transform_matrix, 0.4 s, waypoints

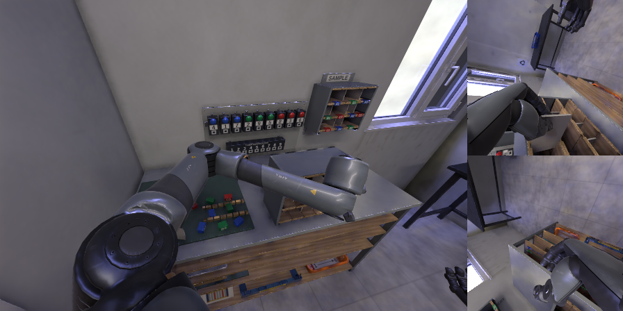R 676 -268 176, 86 49 12, 24 -19 -95, 40, tips 17 19 123, 26 75 125, 6 75 125, -15 75 121. L 620 73 262, 36 43 -83, -78 63 -2, 0, tips 17 -38 123, 24 -53 125, 6 -52 125, -14 -43 56. Base. Head 44 33. Camera 114 61 651, 61 58 -54, 69 -72 0
right matrix: 0.443 0.237 0.864 0.676 -0.850 -0.195 0.489 -0.268 0.284 -0.952 0.115 0.176; gripper: 0.040; thumb: 0.017 0.019 0.123; index: 0.026 0.075 0.125; middle: 0.006 0.075 0.125; ring: -0.015 0.075 0.121
left matrix: -0.515 -0.775 0.365 0.620 -0.648 0.631 0.427 0.073 -0.561 -0.016 -0.828 0.262; gripper: 0.000; thumb: 0.017 -0.038 0.123; index: 0.024 -0.053 0.125; middle: 0.006 -0.052 0.125; ring: -0.014 -0.043 0.056
base: 0.000 0.000 0.000
head: 0.763 0.575

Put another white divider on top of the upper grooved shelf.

right matrix: 0.443 0.237 0.865 0.676 -0.850 -0.195 0.489 -0.268 0.285 -0.952 0.115 0.176; gripper: 0.039; thumb: 0.017 0.019 0.124
left matrix: -0.513 -0.773 0.374 0.645 -0.640 0.635 0.433 0.111 -0.572 -0.017 -0.820 0.261; thumb: 0.019 -0.055 0.116; index: 0.023 -0.043 0.121; middle: 0.006 -0.045 0.121; ring: -0.013 -0.043 0.056
